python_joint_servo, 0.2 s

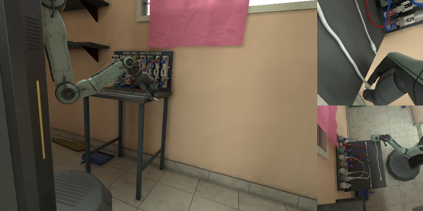R joints 44 1 124 0 -77 -48, 434 -368 727, -8 -55 -83, 99 -14 0, 0, tips 20 42 148, 22 69 150, 8 53 85, -14 49 76. Torso joints 455. Base. Camera -565 -648 887, 95 23 -20, 24 -97 5
arm.servo_j([0.769, 0.015, 2.168, -0.006, -1.338, -0.836])
arm.gripper.move(0.000)
arm.move_thumb(0.020, 0.042, 0.148)
arm.move_index(0.022, 0.069, 0.150)
arm.move_middle(0.008, 0.053, 0.085)
arm.move_ring(-0.014, 0.049, 0.076)
torso.move(0.455)
base.move(0.000, 0.000, 0.000)

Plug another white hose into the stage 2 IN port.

arm.move_thumb(0.022, 0.061, 0.142)
arm.move_index(0.025, 0.052, 0.144)
arm.move_middle(0.008, 0.053, 0.082)
arm.move_ring(-0.014, 0.049, 0.073)
